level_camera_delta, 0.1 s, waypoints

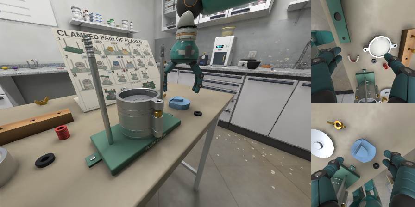R 91 103 369, -1 100 0, 100 1 1, 96, tips 0 -57 145, 12 56 147, -12 56 147. L -243 50 25, 0 100 0, -57 0 82, 103, tips 0 61 145, 12 -59 147, -12 -60 147. Base. Head -32 24. Camera 176, 0 41 91, 100 0 0

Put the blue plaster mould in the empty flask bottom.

R501522501500500499501t500500500i500501500m500500500 L500500501500500500501t500500500i500499500m500500500 B500500500
